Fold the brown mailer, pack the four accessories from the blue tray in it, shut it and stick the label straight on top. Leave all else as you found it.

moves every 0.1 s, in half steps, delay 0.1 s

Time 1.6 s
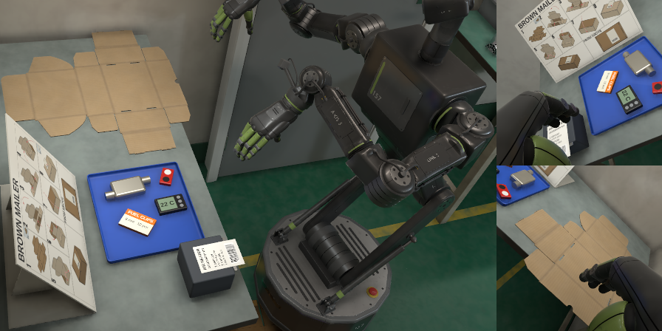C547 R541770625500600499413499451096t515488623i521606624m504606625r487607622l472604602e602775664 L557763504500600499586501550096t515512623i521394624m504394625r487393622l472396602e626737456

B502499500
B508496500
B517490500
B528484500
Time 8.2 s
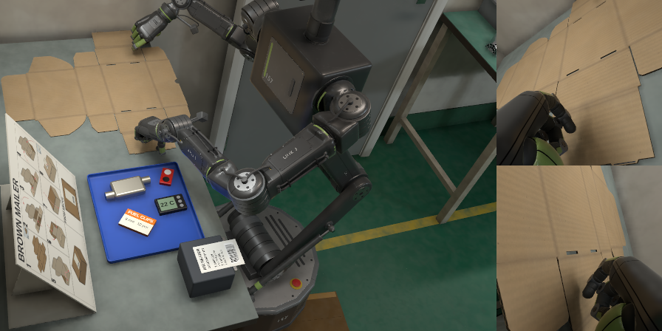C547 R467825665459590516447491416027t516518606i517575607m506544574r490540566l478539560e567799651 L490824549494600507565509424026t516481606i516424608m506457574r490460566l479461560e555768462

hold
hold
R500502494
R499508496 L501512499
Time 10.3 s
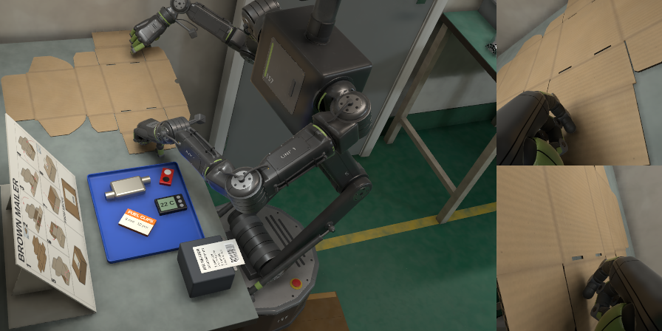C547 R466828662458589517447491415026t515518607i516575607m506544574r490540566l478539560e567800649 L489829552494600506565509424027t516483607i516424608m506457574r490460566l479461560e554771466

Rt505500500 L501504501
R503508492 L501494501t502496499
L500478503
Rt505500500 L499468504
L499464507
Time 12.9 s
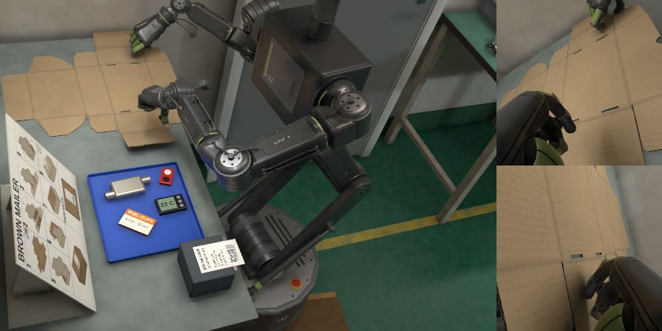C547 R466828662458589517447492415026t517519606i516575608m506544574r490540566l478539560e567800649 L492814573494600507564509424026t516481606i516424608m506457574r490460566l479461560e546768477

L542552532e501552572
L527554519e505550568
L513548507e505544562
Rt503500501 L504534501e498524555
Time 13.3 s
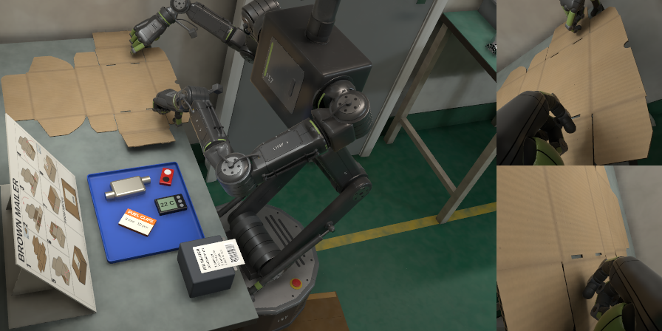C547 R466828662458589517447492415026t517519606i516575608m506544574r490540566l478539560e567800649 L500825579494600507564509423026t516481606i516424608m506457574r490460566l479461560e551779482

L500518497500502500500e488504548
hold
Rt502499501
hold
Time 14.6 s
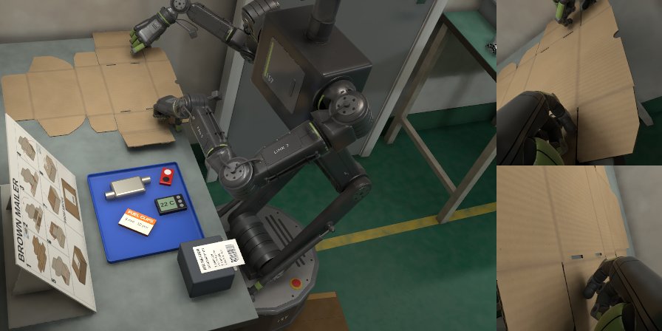C547 R466828662458589517447492415026t516519606i516575608m506544574r490540566l478539560e567800649 L500830580494600507563509423026t516482606i516424608m506457574r490460566l479461560e552781484

L497506506
L496506507
L497506508
L499506507
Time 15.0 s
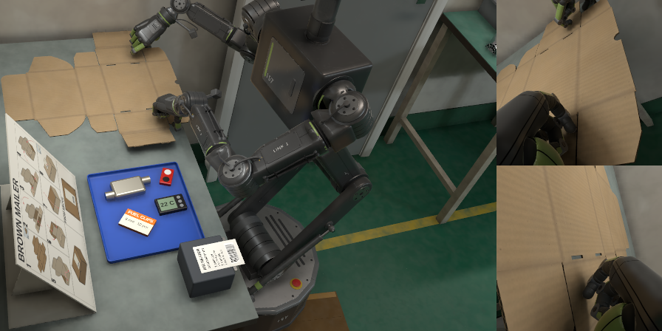C547 R466828662458589517447492415026t516519606i516575608m506544574r490540566l478539560e567800649 L499830582494600506563508423026t515482607i516424608m506457574r490460566l479461560e551781486

Lt501499500
Lt502499500
L500506500t502498500
Ri500500499
R499508487499498499500 L499506493
R497508472496496499500 L495506480t503498500
R496508456493494496500i500500501 L493504467t502498500
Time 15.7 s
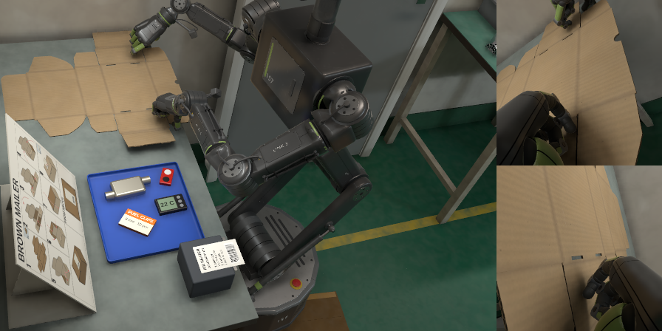C547 R466828662459589517447492415027t516518607i516575607m506544574r490540566l478539560e567800649 L499830582494600506563508422027t515482607i516424608m506457574r490460566l479461560e551781486

R495510449492492494500i500500501 L492504460500498500500t502498500
R495510449492490494500t505501501 L492506460
R496508450490488493500t506501500 L492506463t501497499
R498508452490486490500 L492506463t500497499
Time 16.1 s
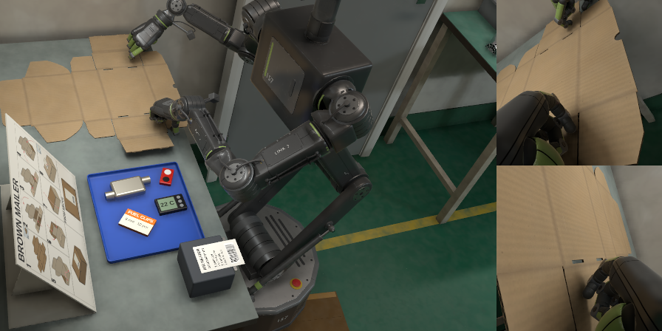C547 R465828653461591510453489412028t513517607i516575608m506544574r490540566l478539560e564800649 L498829574494600506563508423027t517482607i516424608m506457574r490460566l479461560e552780479

R498510452489480486500t507502500 L492506466
R500508452489476483500t508503500 L492506466
R502508453490474482500 L492504469503498500500
R502508456492474480500t509504499 L493504470
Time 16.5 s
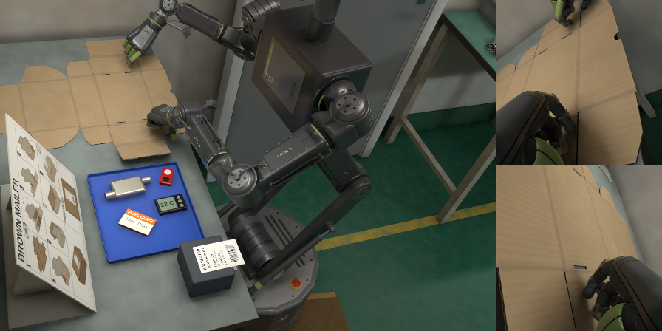C547 R464828645469595500466488407029t514516607i516575608m506544574r490540566l478539560e557797653 L496830567495600506563508423026t517482606i516424608m506457574r490460566l479461560e554779474

R503506460493474479500 L495504474
R505506465495474480500t508505499 L495504480
R506504469496474479500t507506498 L496504484
R509504472499476479500t506507498 L496504487t501497499
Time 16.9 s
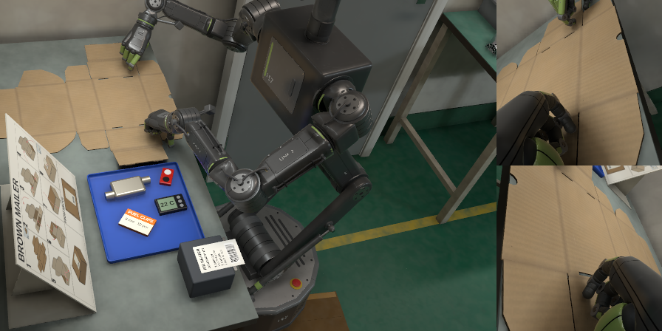C547 R465828640484598493483490402029t518515607i516575608m506544574r490540566l478539560e546793656 L495830562495600506564508423027t516482607i516424608m506457574r490460566l479461560e556778471

R509504475499478482500 L496504490
R507502476497480483500t504507498 L497504494t501496499
R507502479497484486500t503508497 L499502496
R507504482500490492500
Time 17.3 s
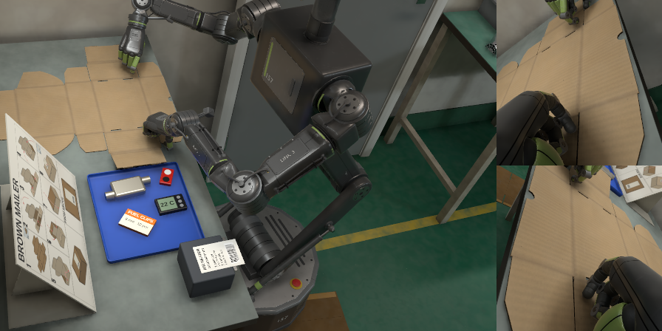C547 R466828637496600491496491400029t519516607i516575608m506544574r490540566l478539560e540790658 L495830560495600506564508423027t516482607i516424608m506457574r490460566l479461560e556778470

Rt502508497
Lt502495499
Rt501507497
Rt501507497 Lt503494498
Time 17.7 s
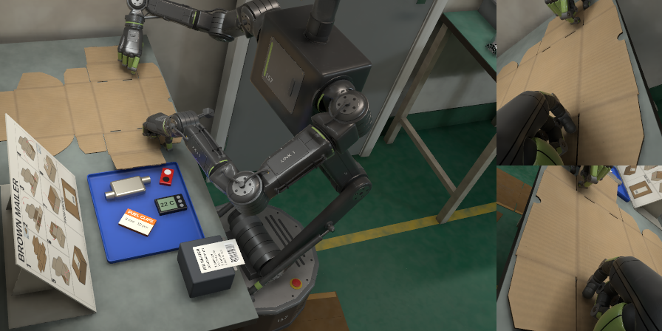C547 R466828637500600492501492400027t519518607i516575608m506544574r490540566l478539560e538789658 L495829559495600506564508423027t515483607i516424608m506457574r490460566l479461560e556778469

R506496486t500507497 L500498503
R506484489 L501486501
R506474489499500499500t500506497 L501474504
R506470486 L500468508t503494497
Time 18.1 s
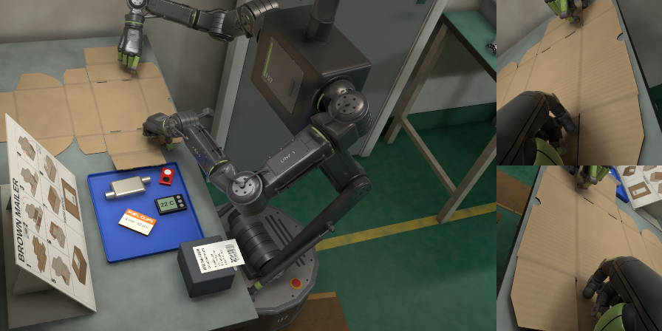C547 R466827637500600492501492400024t518520606i516575608m506544574r490540566l478539560e538788658 L495828559495600506564508423027t515483607i516424608m506457574r490460566l479461560e556777468

R507470485t501503499 L498468510t503494497
R506472483t501502499 L497470514
R506474480t501501500e484476515 L497472517
R507474479t501500500e486470520 L496476518t502497499
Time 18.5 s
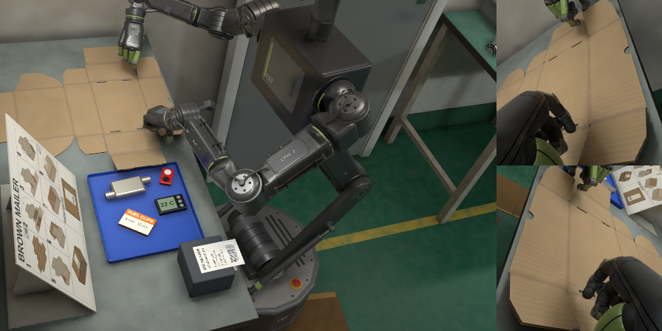C547 R467820635500600491501491400022t517522605i516575608m506544574r490540566l478539560e537787659 L495821560494600506564509424024t517479605i516424608m506457574r490460566l479461560e555775468

R509476477t500499501e486480511 L494478520t502498500
R507476476t499498501e486490503 L494478517t499503502
R507482479t498497502 L497484511t498504502
R504490487 L500492506t498504502
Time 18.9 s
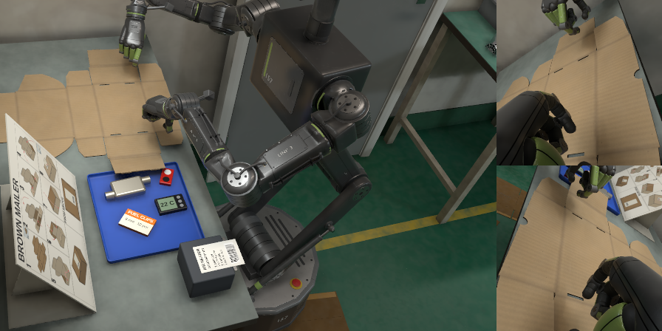C547 R468815631501600491501491400023t518522605i516575608m506544574r490540566l478539560e538784662 L493816565495600507564509424022t519477605i516424608m506457574r490460566l479461560e551773471

Rt499498501 L501500499
hold
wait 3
R504502496 L503504497
hold
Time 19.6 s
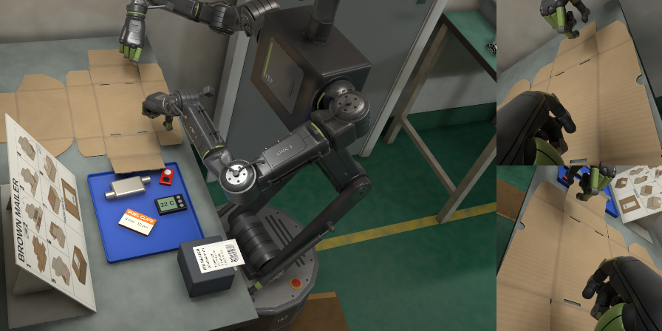C547 R468814630501600491501491400026t516519607i516575608m506544574r490540566l478539560e538784662 L493815566494600507564509424025t517481607i516424608m506457574r490460566l479461560e551772472

hold
L503502497
hold
R506502497499502501500 L504502496
R524506510491516517500 L516498485496496507500
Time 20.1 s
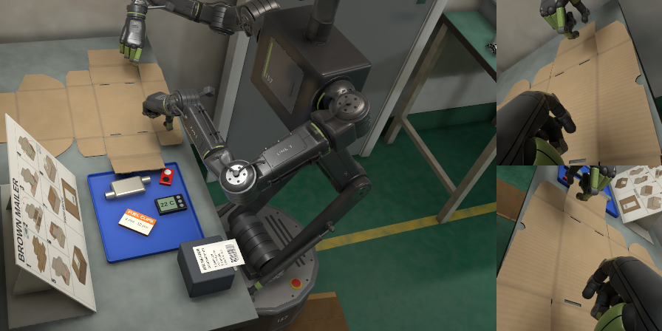C547 R468814630500600490500490400026t516519607i516575608m506544574r490540566l478539560e538785662 L493815566494600507564509424025t517481607i516424608m506457574r490460566l479461560e551772472

R542510526486532534500 L527492476493492513500
R546516533484534535500 L524494493501484510500
R534522529484528527500 L508502517513476504500
R513530521484522515500 L488514548526468495500e484540586
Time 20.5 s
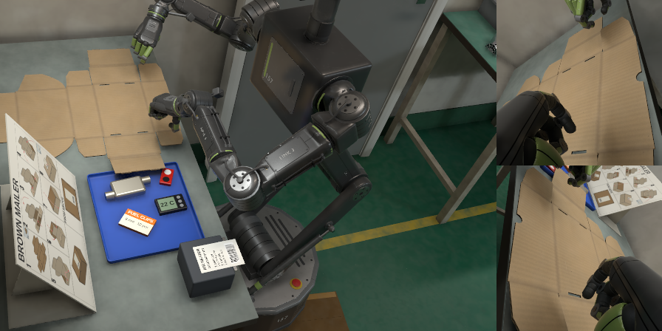C547 R475817636475595481482476405026t516519607i516575608m506544574r490540566l478539560e560796655 L497813565487599507572514432025t517481607i516424608m506457574r490460566l479461560e554776471

R497536514486516506500 L474526568534464489500e476534599
R494536506486512503500 L475542561526474492500e476526596
R499534499487510504500 L485556539511488497500e484522583
R504524487491508503500 L494552520506496500500
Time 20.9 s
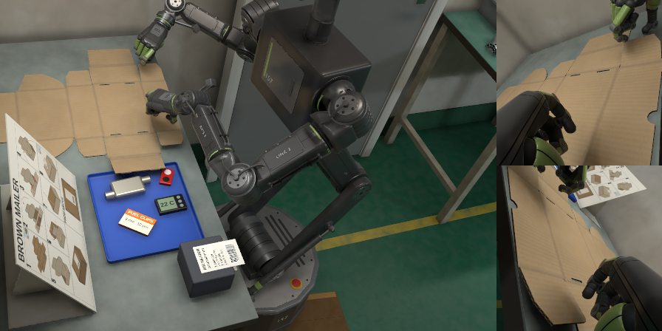C547 R474824639468591474473465410026t516519607i516575608m506544574r490540566l478539560e565800649 L492821578490597522584520449025t517481607i516424608m506457574r490460566l479461560e554784481

R506514480496504501500 L499542507
R507506479 L500530500
R507500479499500499500 L501522499e492510552
R509482472499500487500 L500514497e490508549
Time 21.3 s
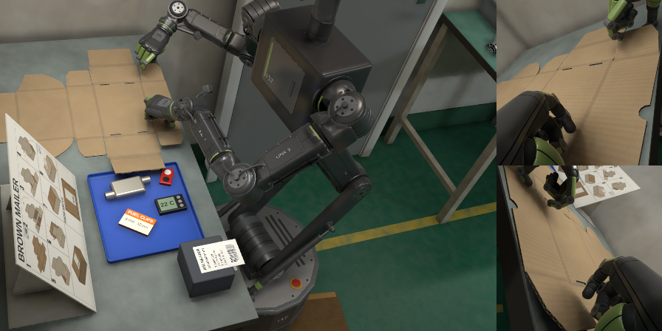C547 R475825636467590473472463412026t516519607i516575608m506544574r490540566l478539560e566802647 L492827580490597523584521450025t517481607i516424608m506457574r490460566l479461560e555786484

R510460462502500476500
R510452453502500473500
R510456448500500475500t500500499 Lt499501500
R513470442499500476500
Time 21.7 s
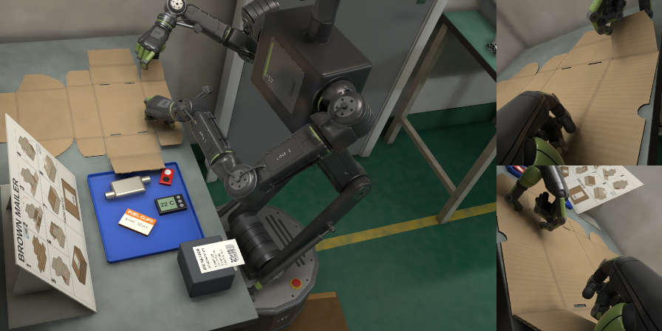C547 R479816627484595473465469412026t516518607i516575608m506544574r490540566l478539560e564799651 L492828580490597523584521450025t517481606i516424608m506457574r490460566l479461560e556788485

R515484435499502479500
R516504434499502479500t501500500
R516518437499502476500t502500500
R513534442497502475500
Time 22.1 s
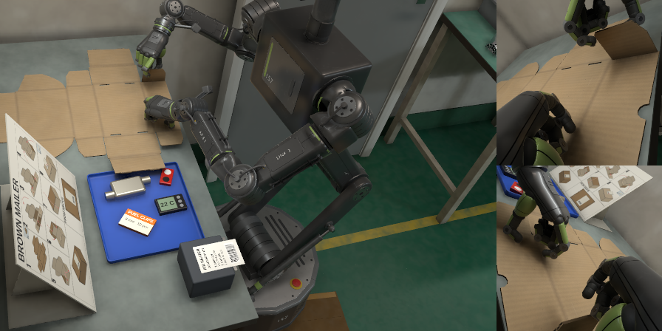C547 R483816614499596472459474412026t516518606i516575608m506544574r490540566l478539560e562800651 L492828580490597523584521450026t516481606i516424608m506457574r490460566l479461560e556788485

R512544449497502477500t501500500
R510548462497502480500
R507542473499502484500
R504526484499502490500
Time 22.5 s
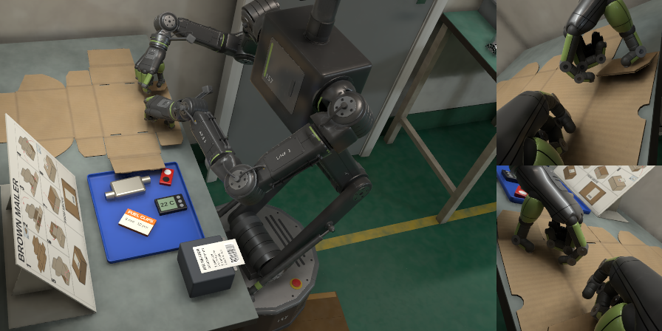C547 R485824606513594470454479414026t517518606i516575608m506544574r490540566l478539560e561801648 L492828580490597523584521450026t516481606i516424608m506457574r490460566l479461560e556788485

Lt499501501
Rt499500500
hold
L501502493499500501500
L506470489487502507500
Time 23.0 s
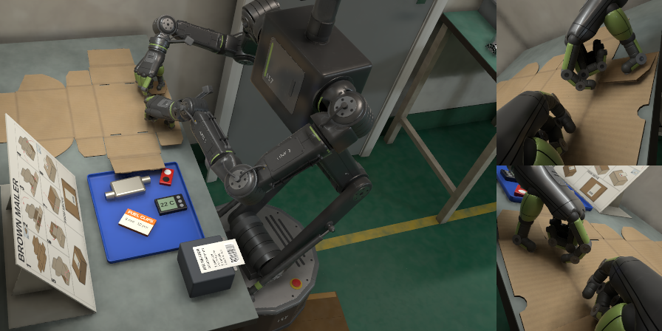C547 R486825606515594470453480414026t516519606i516575608m506544574r490540566l478539560e560801648 L492828580489597522584521450026t516481607i516424608m506457574r490460566l479461560e556788485

R500508494t500500501 L512434477476504515500
L519436451471512522500t501500500
L526466421471520522500
L529490410474520520500e492462457
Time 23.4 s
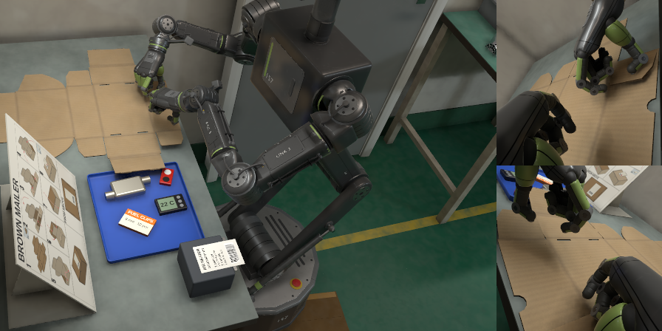C547 R485825606515594470453480414026t517519606i516575608m506544574r490540566l478539560e560801648 L495816570476597505576522439026t516482607i516424608m506457574r490460566l479461560e554781476

L526500415481516515500e499470462
Rt499499501 L523510432491510511500e506488477
L520520446500502506500
L515532461507494507500
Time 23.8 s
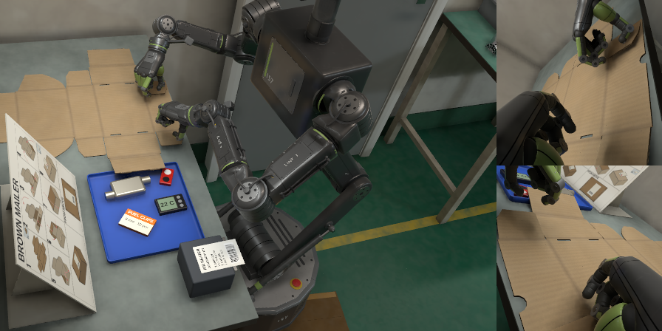C547 R485825606515594470453480414026t517518606i516575608m506544574r490540566l478539560e560801648 L501816556468595499569523432026t516482607i516424608m506457574r490460566l479461560e562778462

L507538470510488510500
L502542482511488511500
Rt498500501 L497540489511488511500
L497534497508490509500
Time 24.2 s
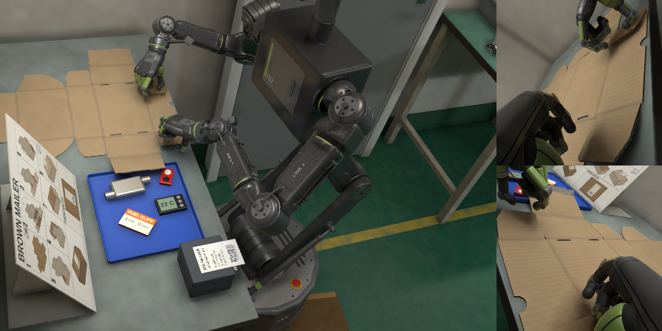C547 R485825605515594470453480414026t517518606i516575608m506544574r490540566l478539560e560801648 L501824552460592504572534440026t516482607i516424608m506457574r490460566l479461560e572788461

L497524506506494506500
L494510514
L494500520503498497500
L491482525507500490500t500499499
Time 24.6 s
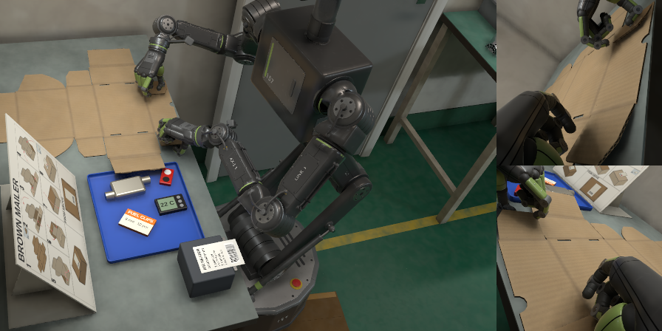C547 R486825605515594470453480414026t516518606i516575608m506544574r490540566l478539560e560801648 L500826556458591505574537443026t516482607i516424608m506457574r490460566l479461560e573792465

L490462530513500482500e427474549
L487454535514500480500
L484458541513500479500
L483472548513500482500
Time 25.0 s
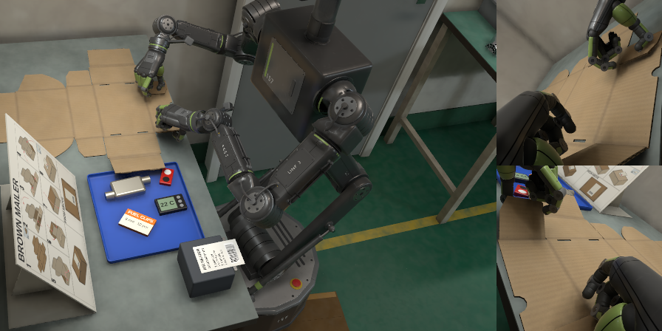C547 R486825605515594470453480414026t516518606i516575608m506544574r490540566l478539560e560801648 L499818563469594512578533446026t516481606i516424608m506457574r490460566l479461560e566788468

L480484554513498482500
L480500556513498482500t501500500
L480514554514498483500
L483532548514498483500
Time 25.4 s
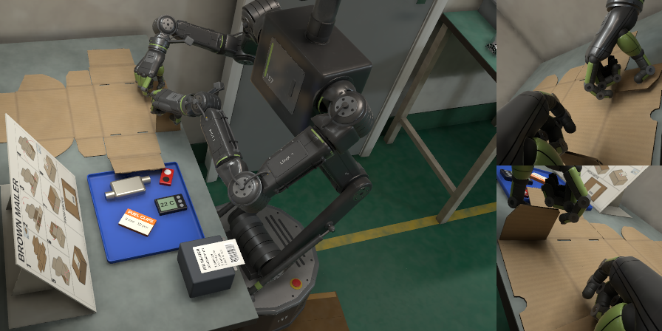C547 R485825605515594470453480414026t516518606i516575608m506544574r490540566l478539560e560801648 L494816577483596522583526450026t516481606i516424608m506457574r490460566l479461560e557787480

L483542542516496482500
L487548532514496483500e479502576
L491546520513498487500
L496532507507498493500
